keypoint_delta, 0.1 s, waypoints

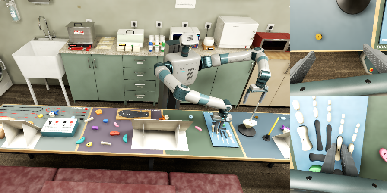R 595 1151 1064, 0 100 0, -99 0 17, 15. L 909 1012 1254, 0 100 0, -99 0 -10, 128. Base. Camera 1178, 1 61 79, 100 -2 0

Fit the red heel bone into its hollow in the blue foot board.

R501482500497500500497500500 L499500500501500500501499500 B500500500
